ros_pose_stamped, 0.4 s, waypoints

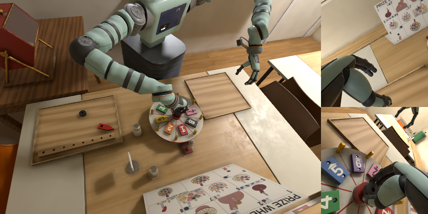R 489 -288 100, -1 -2 -100, 47 88 -2, 23, tips 13 21 104, 18 57 105, 3 58 105. L 595 42 192, -9 -28 -96, -94 33 -1, 57, tips 13 -4 104, 18 -74 105, 4 -74 105. Base. Camera 684 -635 706, -37 42 -83, 68 73 7
right_pose: {position: {x: 0.4887, y: -0.2883, z: 0.0998}, orientation: {x: -0.245, y: -0.970, z: 0.010, w: 0.002}}
right_gripper: {position: 0.0235}
right_thumb: {thumb_x: 0.0127, thumb_y: 0.0212, thumb_z: 0.1042}
right_index: {index_x: 0.0180, index_y: 0.0571, index_z: 0.1051}
right_middle: {middle_x: 0.0033, middle_y: 0.0575, middle_z: 0.1050}
left_pose: {position: {x: 0.5954, y: 0.0425, z: 0.1921}, orientation: {x: 0.570, y: -0.808, z: 0.089, w: 0.119}}
left_gripper: {position: 0.0574}
left_thumb: {thumb_x: 0.0127, thumb_y: -0.0042, thumb_z: 0.1043}
left_index: {index_x: 0.0177, index_y: -0.0742, index_z: 0.1050}
left_middle: {middle_x: 0.0037, middle_y: -0.0743, middle_z: 0.1054}
base: {forward: 0.0000, left: 0.0000, turn_left: 0.000}

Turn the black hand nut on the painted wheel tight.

right_pose: {position: {x: 0.4885, y: -0.2877, z: 0.0992}, orientation: {x: -0.552, y: -0.834, z: 0.004, w: 0.001}}
right_gripper: {position: 0.0088}
right_thumb: {thumb_x: 0.0143, thumb_y: 0.0362, thumb_z: 0.1000}
right_index: {index_x: 0.0174, index_y: 0.0467, index_z: 0.1022}
right_middle: {middle_x: 0.0032, middle_y: 0.0519, middle_z: 0.1033}
left_pose: {position: {x: 0.5958, y: 0.0425, z: 0.1917}, orientation: {x: 0.570, y: -0.808, z: 0.089, w: 0.119}}
left_gripper: {position: 0.0579}
left_thumb: {thumb_x: 0.0128, thumb_y: -0.0042, thumb_z: 0.1042}
left_index: {index_x: 0.0176, index_y: -0.0744, index_z: 0.1050}
left_middle: {middle_x: 0.0038, middle_y: -0.0745, middle_z: 0.1054}
base: {forward: -0.0001, left: -0.0001, turn_left: 0.000}
